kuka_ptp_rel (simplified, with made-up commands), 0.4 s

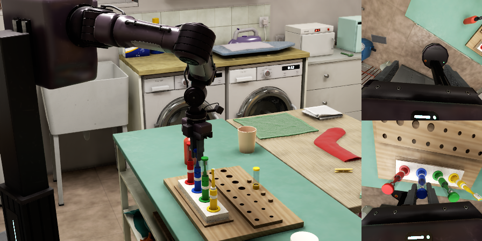R joints 75 76 -107 116 -63 -17 137, 339 -335 181, 0 -1 -100, -19 -98 1, 22. L joints -2 135 22 124 -73 46 141, 369 299 534, 0 0 -100, 0 -100 0, 110. Torso joints 922. Base. Camera -718 -1385 809, 65 69 -32, 72 -69 -3

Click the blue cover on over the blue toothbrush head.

R: PTP_REL {A1 -1.71, A2 -0.82, A3 -0.67, A4 -2.11, A5 2.47, A6 -0.25, A7 -1.64}
R: GRIP(0.0)
L: PTP_REL {A1 -0.88, A2 0.56, A3 0.43, A4 -0.58, A5 0.36, A6 0.13, A7 0.20}
